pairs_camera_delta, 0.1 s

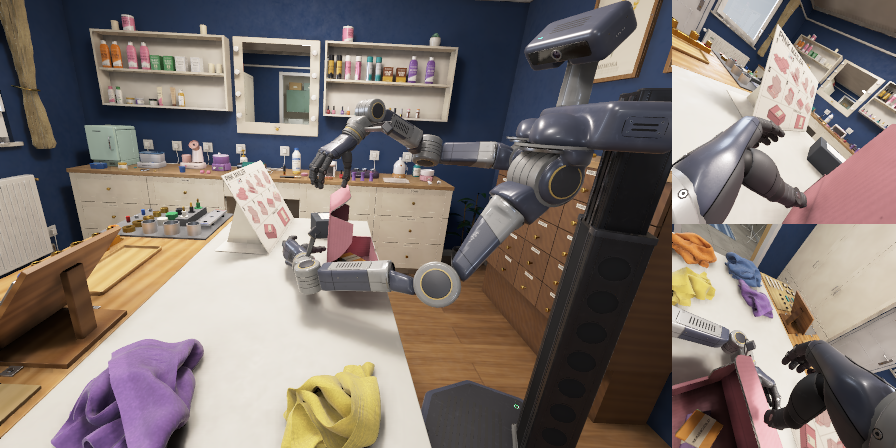R -10 -113 873, -16 94 31, -75 9 -65, 73, tips 15 2 124, 21 90 125, 4 91 125, -12 92 122, -27 91 108. L -89 64 995, 36 -10 93, 91 27 -33, 90, tips 15 6 125, 21 -99 125, 4 -99 125, -12 -100 122, -28 -98 106. Base. Camera 1251, 5 -95 -32

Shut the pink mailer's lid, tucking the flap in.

R: position x=+3 y=+7 z=+2 rotation rx=+0.0 ry=-0.1 rz=-1.2 thumb thumb_x=+0 thumb_y=+0 thumb_z=+0 index index_x=+0 index_y=+0 index_z=+0 ring ring_x=+0 ring_y=+0 ring_z=+0 little little_x=-1 little_y=+2 little_z=+0 | L: position x=+1 y=+0 z=+1 grip=+1 thumb thumb_x=+0 thumb_y=+0 thumb_z=+0 index index_x=+0 index_y=+0 index_z=+0 middle middle_x=+0 middle_y=+0 middle_z=+0 ring ring_x=+0 ring_y=+0 ring_z=+0 little little_x=+0 little_y=-2 little_z=-1 | base forward=+0 left=+0 turn_left=+0.0
